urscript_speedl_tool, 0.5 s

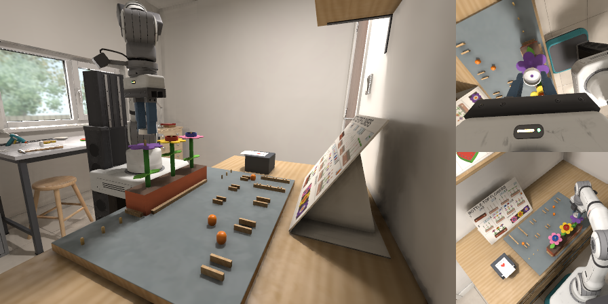R -201 54 519, 1 100 0, -77 0 64, 36. Camera 281, 0 21 98, 100 -2 0

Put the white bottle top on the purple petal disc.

speedl(in_tool([0.003, 0.002, 0.010, 0.01, 0.01, 0.00]), a=5)
rq_move(186)
